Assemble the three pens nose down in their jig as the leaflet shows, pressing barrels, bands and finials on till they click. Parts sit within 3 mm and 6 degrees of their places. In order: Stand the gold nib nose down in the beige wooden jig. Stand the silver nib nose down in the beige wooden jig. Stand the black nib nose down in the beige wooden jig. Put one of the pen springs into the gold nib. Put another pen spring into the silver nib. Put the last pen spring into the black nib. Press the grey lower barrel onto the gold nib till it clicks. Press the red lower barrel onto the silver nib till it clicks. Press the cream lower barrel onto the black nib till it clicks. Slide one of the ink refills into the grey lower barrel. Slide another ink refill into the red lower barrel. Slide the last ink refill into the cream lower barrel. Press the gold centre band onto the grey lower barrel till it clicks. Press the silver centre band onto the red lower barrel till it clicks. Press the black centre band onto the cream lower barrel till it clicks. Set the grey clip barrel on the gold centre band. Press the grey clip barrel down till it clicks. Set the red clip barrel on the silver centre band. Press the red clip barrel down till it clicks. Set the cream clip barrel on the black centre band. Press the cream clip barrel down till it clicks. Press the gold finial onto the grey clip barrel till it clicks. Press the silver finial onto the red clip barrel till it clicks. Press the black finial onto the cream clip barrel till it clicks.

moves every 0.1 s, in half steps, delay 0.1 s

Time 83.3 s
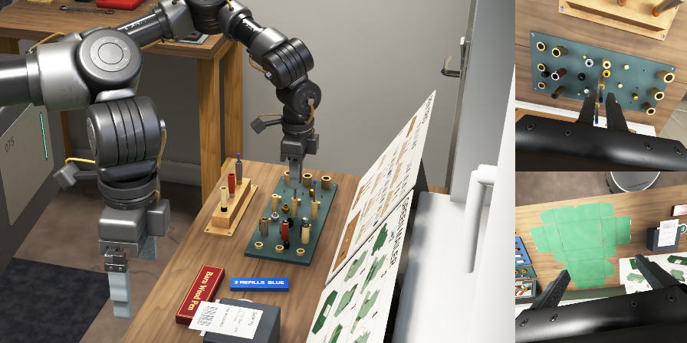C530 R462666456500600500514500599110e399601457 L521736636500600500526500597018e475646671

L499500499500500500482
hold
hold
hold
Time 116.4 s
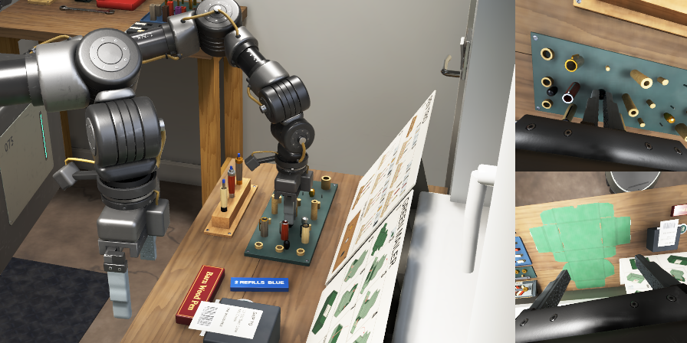C530 R462666456500600500514500599110e399601457 L518751625500600500526500597009e479654665

L480418503e480442514
L458408505
L436412510
L416426512
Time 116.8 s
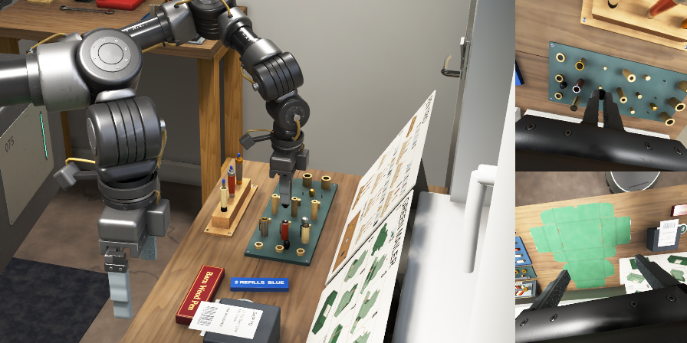C530 R462666456500600500514500599110e399601457 L513735625501600500526500597009e474643671

L404440516
L399454518e457464554
L401462516e459468549
L412474514e466478539
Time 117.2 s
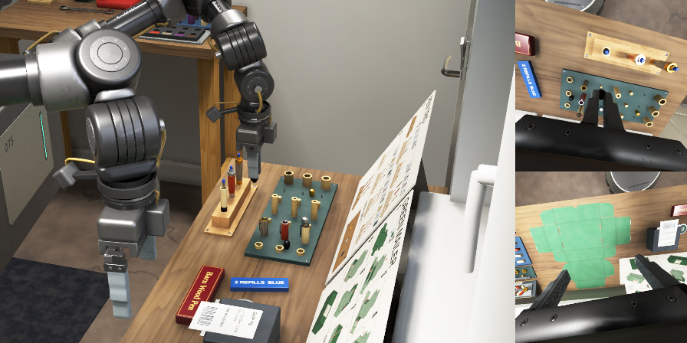C530 R462666456500600500514500599110e399601457 L494724629501600500526500597009e465635682

L433488510
L462498507
L483502503
hold
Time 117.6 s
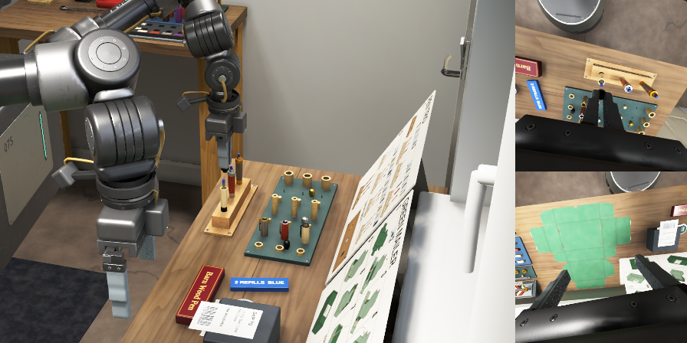C530 R462666456500600500514500599110e399601457 L482721631500600500526500597009e462634686

hold
hold
L501512499
L503524500
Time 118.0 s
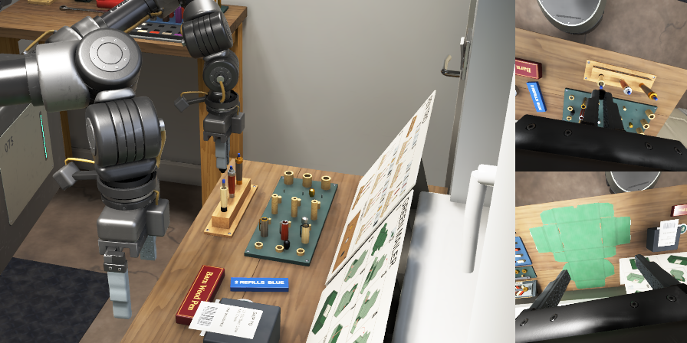C530 R462666456500600500514500599110e399601457 L482722630500600500526500597009e463635686

L503528500
L500522500
L500518500
L499516501
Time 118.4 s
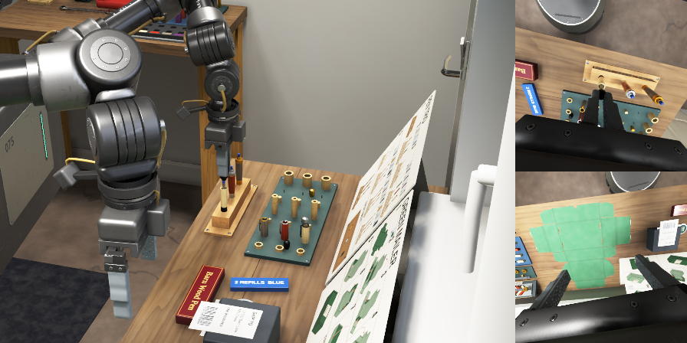C530 R462666456500600500514500599110e399601457 L482727630500600500526500597009e465638686

hold
hold
hold
L499500499
hold
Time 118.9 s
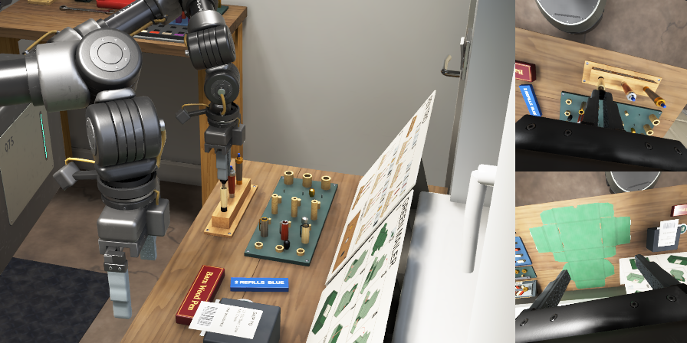C530 R462666456500600500514500599110e399601457 L482728631500600500526500597009e465639686

L500506500
L500514500
L500518500
L500516500
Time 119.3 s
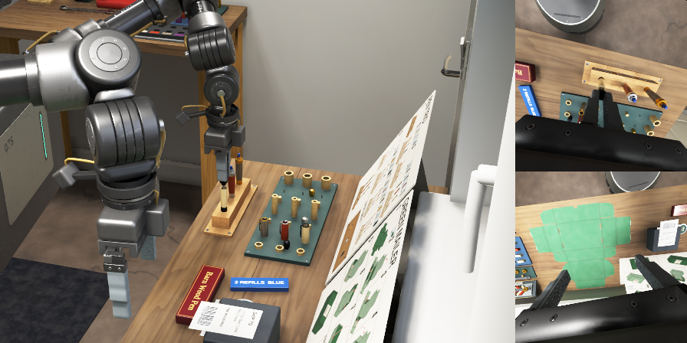C530 R462666456500600500514500599110e399601457 L482730630500600500526500597009e466640686

L500514500
L500512500
L500512500
L500514503
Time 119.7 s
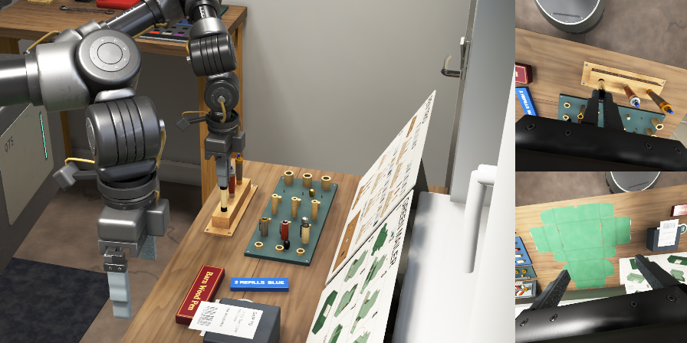C530 R462666456500600500514500599110e399601457 L482733630500600500526500597009e467642685

L500520503
L501524504
L501526504
hold
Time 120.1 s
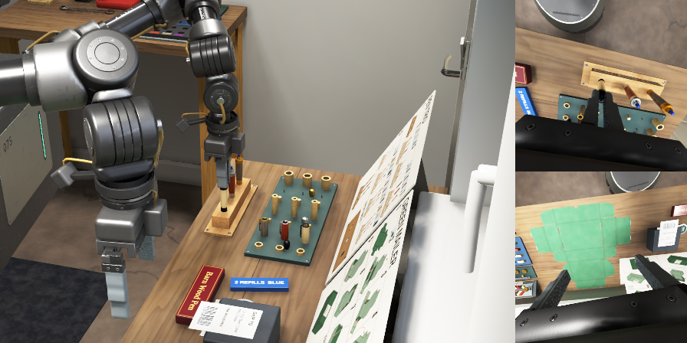C530 R461666456500600500514500599110e399601457 L482733630501600500526500597009e467642686

hold
hold
L500516503
L500508503e500496497
L499498501
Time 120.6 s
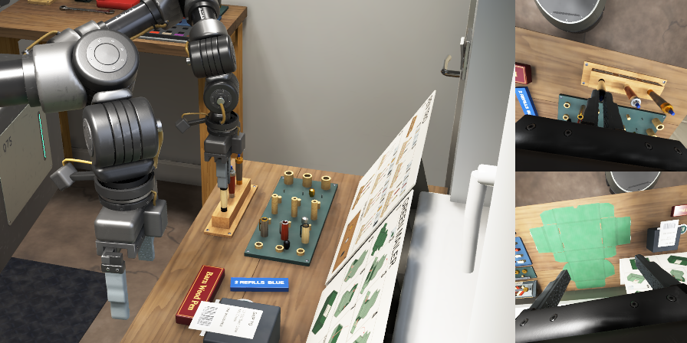C530 R462666456500600500514500599110e399601457 L482733630500600500526500597009e467642685

L499492501
L500490500
hold
hold
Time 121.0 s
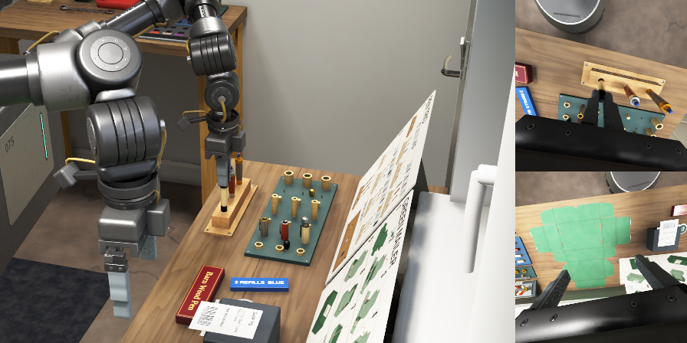C530 R462666456500600500514500599110e399601457 L482732631500600500526500597009e466641685

hold
hold
L499504501
L497506500
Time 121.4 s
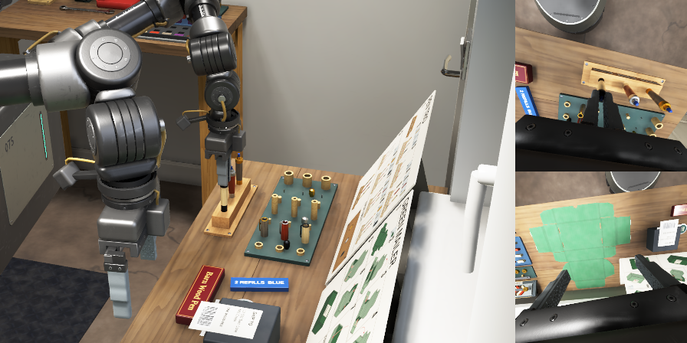C530 R462666456500600500514500599110e399601457 L482732631500600500526500597009e466641685

L499506499
L500504500500500500510
hold
hold
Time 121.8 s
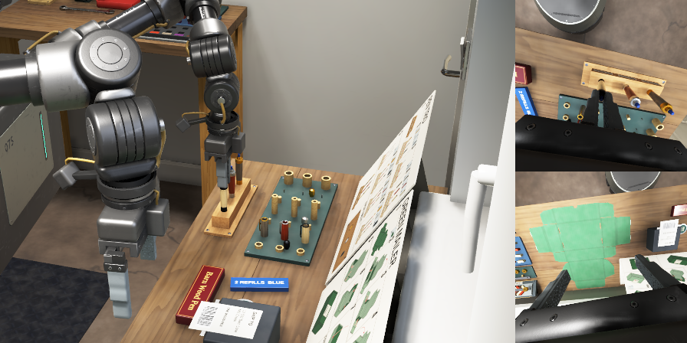C530 R462666456500600500514500599110e399601457 L482733631500600500526500597013e466641685

hold
L500496500
L501480499
L509462494500500500505
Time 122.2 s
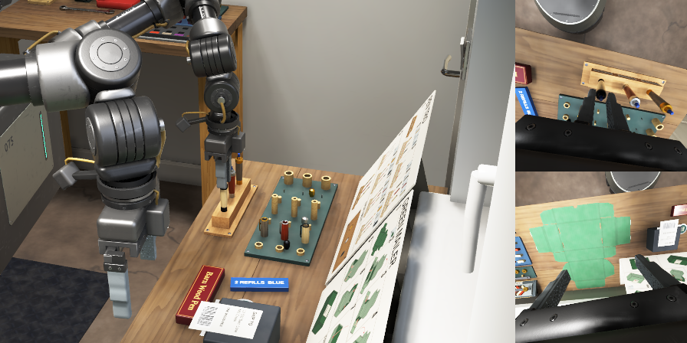C530 R462666456500600500514500599110e399601457 L483730630500600500526500597024e466641685

L535460476
L567472457500502500500
L588496444e537496424
L589520442500502500503e541510420
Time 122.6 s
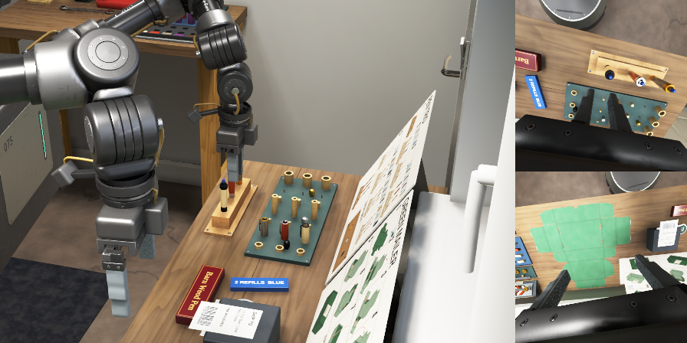C530 R462666456500600500514500599110e399601457 L496726622500600500527500596027e469637676

L568550458500502500500e539530437
L545570472e536546454
L521570487e524542476
L509556497e516534490
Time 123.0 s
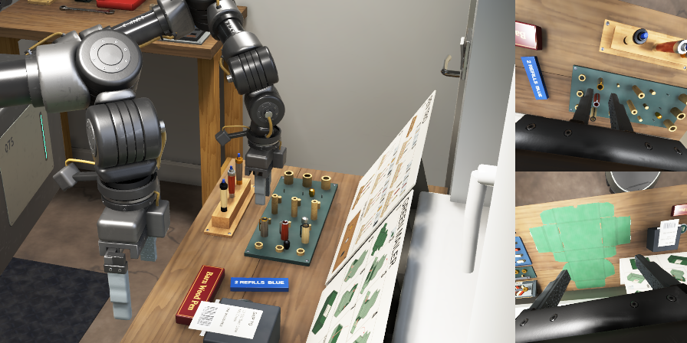C530 R462666456500600500514500599110e399601457 L504737616499600500528500596027e476644666

L503530500e507520499
L500512500
hold
hold
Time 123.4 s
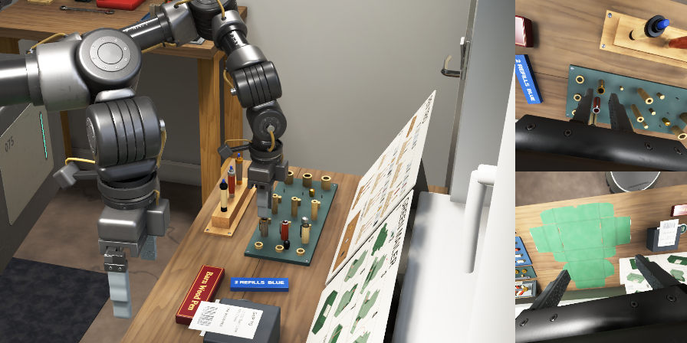C530 R462666456500600500514500599110e399601457 L504741616500600500528500596027e477647666

hold
L500512500500498500500
L500526500500496500500
L500538500
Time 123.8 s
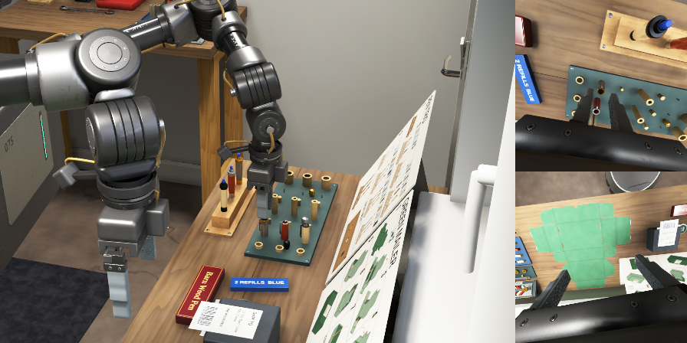C530 R462666456500600500514500599110e399601457 L504744616500600500527500596027e478649666

L500542500500498500500
L499538501
L499530501
L500518500
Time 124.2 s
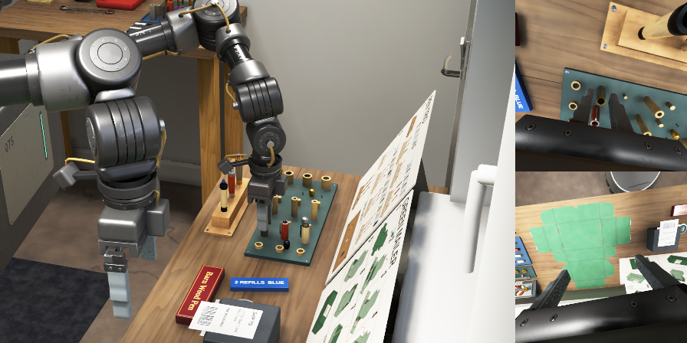C530 R462666456500600500514500599110e399601457 L504751616500600500526500597027e479654665

hold
L500502500
hold
L500500500500500500473
hold
